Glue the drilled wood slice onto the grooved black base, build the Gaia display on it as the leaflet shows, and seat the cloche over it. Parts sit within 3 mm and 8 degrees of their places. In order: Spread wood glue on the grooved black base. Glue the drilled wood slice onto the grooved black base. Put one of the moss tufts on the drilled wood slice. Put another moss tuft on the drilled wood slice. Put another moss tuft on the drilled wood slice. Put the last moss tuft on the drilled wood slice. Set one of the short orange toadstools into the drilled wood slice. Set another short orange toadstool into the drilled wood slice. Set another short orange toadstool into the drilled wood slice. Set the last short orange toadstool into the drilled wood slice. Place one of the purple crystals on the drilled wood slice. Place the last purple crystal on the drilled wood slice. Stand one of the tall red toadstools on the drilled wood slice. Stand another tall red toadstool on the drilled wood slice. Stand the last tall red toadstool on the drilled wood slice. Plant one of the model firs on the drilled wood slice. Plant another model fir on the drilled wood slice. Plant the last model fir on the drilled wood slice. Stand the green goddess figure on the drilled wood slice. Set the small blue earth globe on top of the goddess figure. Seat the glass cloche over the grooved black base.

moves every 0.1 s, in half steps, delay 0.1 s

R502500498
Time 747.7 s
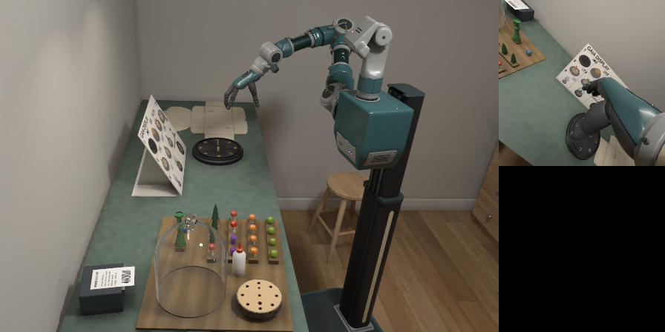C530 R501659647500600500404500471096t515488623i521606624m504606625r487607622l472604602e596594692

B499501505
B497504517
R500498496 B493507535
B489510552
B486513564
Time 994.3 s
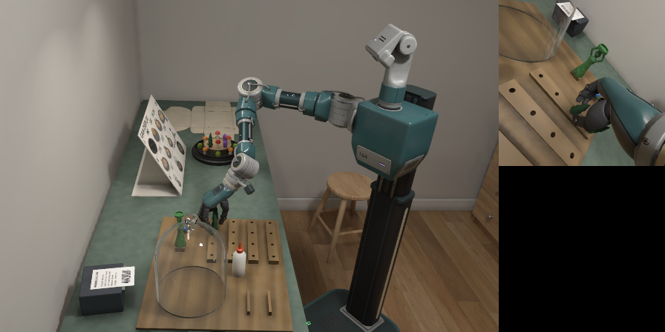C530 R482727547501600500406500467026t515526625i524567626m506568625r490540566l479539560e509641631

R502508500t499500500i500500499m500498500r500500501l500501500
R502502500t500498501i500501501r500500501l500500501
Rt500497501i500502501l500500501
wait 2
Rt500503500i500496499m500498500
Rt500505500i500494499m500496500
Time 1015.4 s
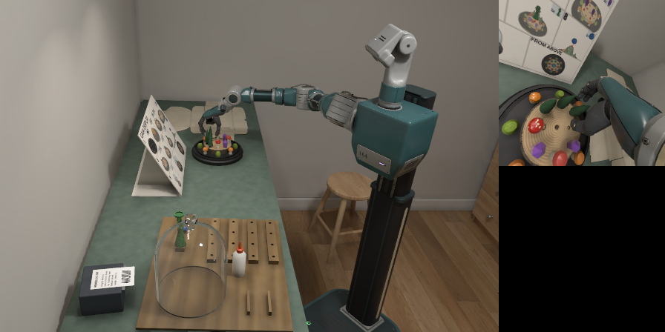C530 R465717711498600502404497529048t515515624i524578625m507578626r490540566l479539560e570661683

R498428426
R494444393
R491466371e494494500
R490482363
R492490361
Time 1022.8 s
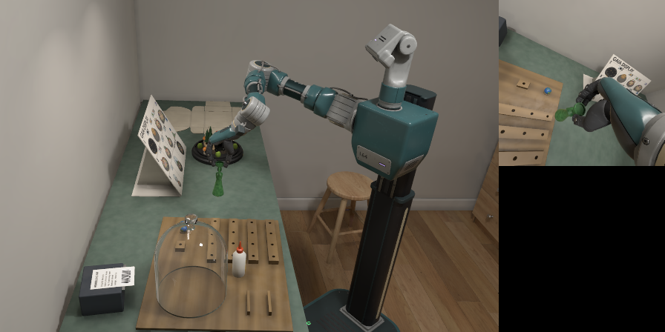C530 R485679570499600499403499526024t516526625i524565625m506566625r490542557l478542552e518629647

R518500637
R514500637
R510500635500498500500
R506498635e624590565
R502498636e620584547
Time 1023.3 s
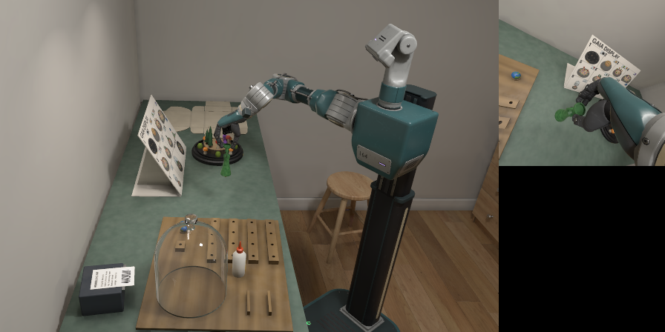C530 R488680605500600499403500526024t516526625i524565625m506566625r490542557l478542551e544649674

R498500636e608570530
R494500636e597556520
R492500636e584546511
R488498636502498500500e568534506
R486498635e552522503
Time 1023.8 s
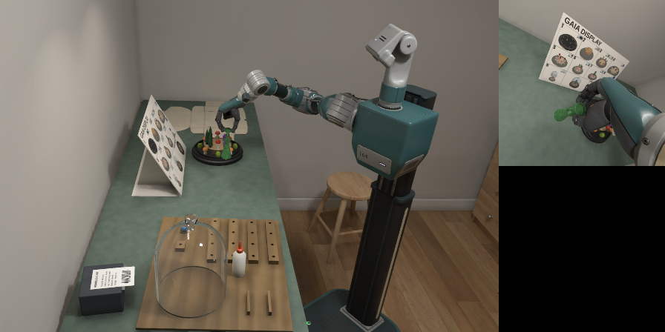C530 R487680640500600499403500525024t516526625i524565625m506566625r490542557l478542551e570666682

R482498635e538512502
R480500635e522506501
R476498633e510498503
R472500633e494494502
R468504630e482490501
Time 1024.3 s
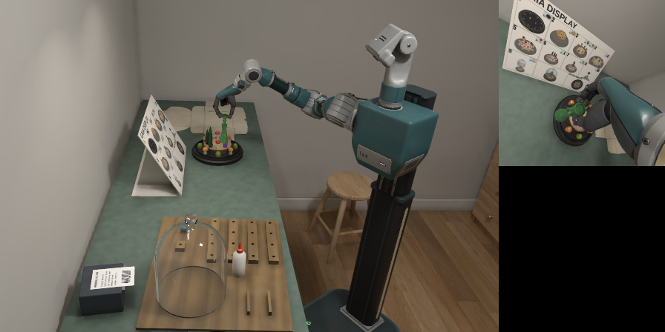C530 R482680675501600499403501524024t516526625i524565625m506566625r490542557l478542551e578669682

R469522618502498502500e478492499
R472542597e480494499
R482556565e486504497
R490558531e496512496
R496542508e498512496
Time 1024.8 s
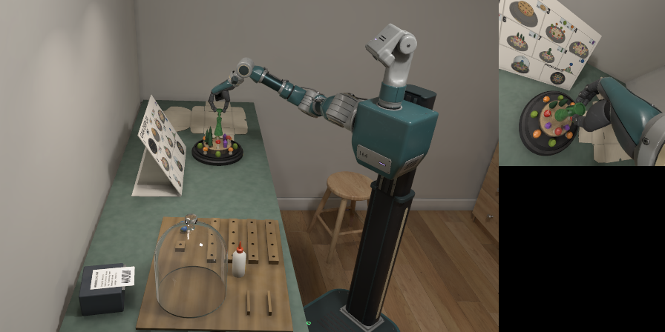C530 R476687702500600499403500523024t516526625i524565625m506566625r490542557l478542551e575668682

R498520498
R500504496500500500500t499508498i500497499
hold
hold
R500498496
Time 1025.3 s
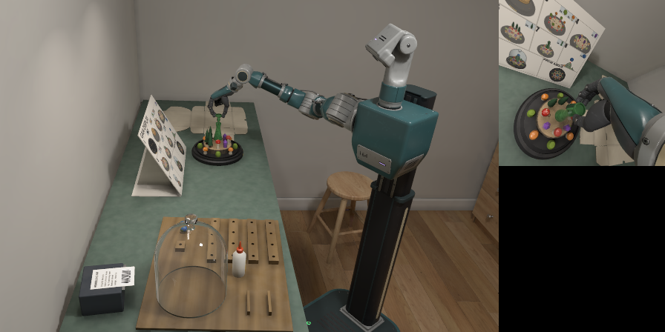C530 R475693704500600500403500523024t515526624i524565625m506566625r490542557l478542551e576669682

hold
R500498494
R498498494t501508498
hold
hold
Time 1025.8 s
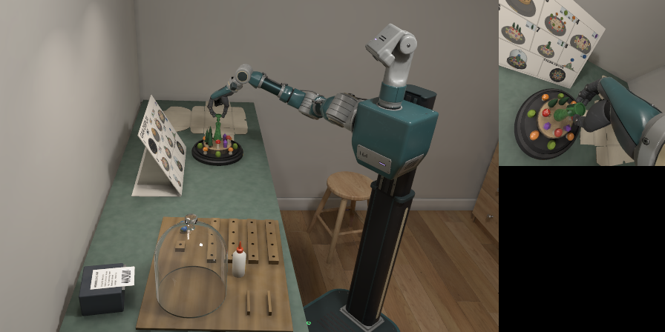C530 R475693703500600500403500523024t515526624i524565625m506566626r490542557l478542551e575669682

hold
hold
R500502496502498500500
R500508496504494498500
R502512498
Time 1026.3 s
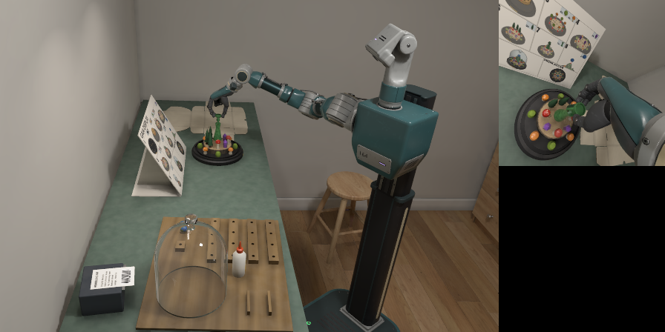C530 R474693703500600500403500523024t515526624i524565625m506566626r490542557l478542551e575669682

R502512498
R500510498
R500510496t502508498
R500510496
R502512496
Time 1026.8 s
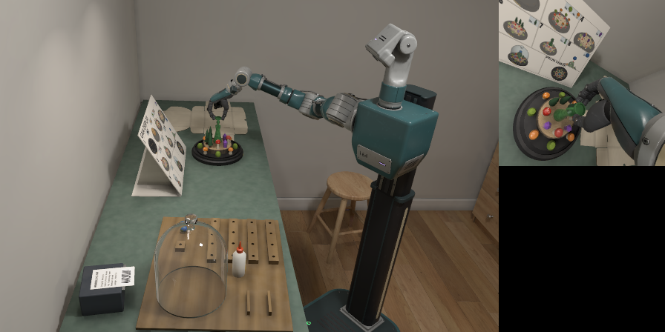C530 R474697703501600501402501521024t515526624i524565625m506566626r490542557l478542551e576670682

R500510498
R500510498
R500506498
hold
hold
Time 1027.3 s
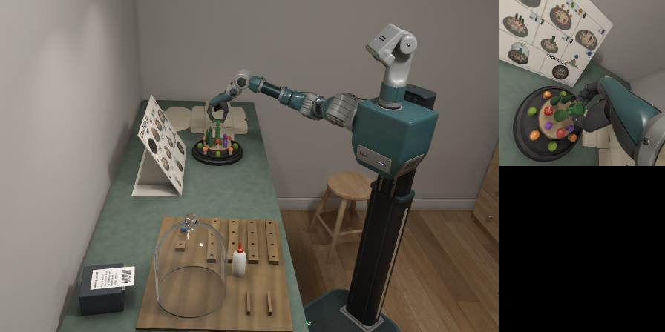C530 R474700703501600501402501521024t516527624i524565625m506566626r490542557l478542551e576671682

hold
Rt500507499i499498500
Rt500503500i500499500m500498500
Rt500499500i500500499m500501500
Ri500501500
Rt500498500i500502500m500502500
Rt500498500i500503500m500503500
Rt500496500i500505500m500505500
Rt500492500i500509500m500509500r500498503l501498504
Rt499493500r501497504l500499503
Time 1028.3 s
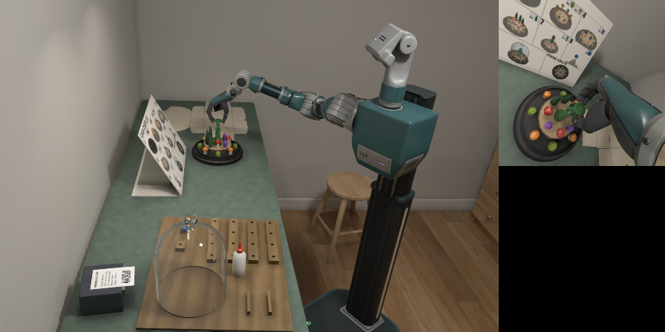C530 R475699703501600501402501521033t516522624i524570625m506571626r490542557l478542552e576671682

Ri500505500r500499506l500498505
Rr500500504l500500502
Rr500501503
Rr500500502l501500502
R500486492r500500502
R499468484r500500502
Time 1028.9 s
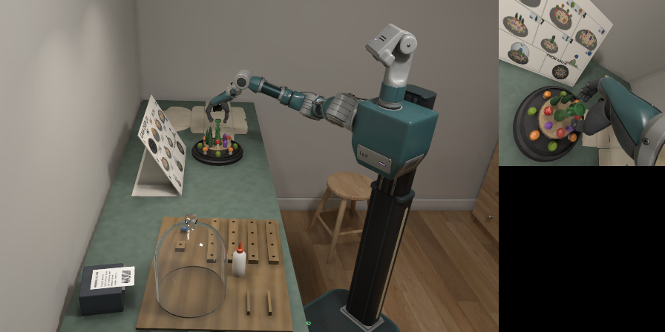C530 R474699703501600501402501521046t515516624i524577625m506578626r490541564l478540557e576671682

R495464456l500500502
R490476423500498500500e490502497
R486496391e488508495
R483514373e486508495
R482524363e480504495
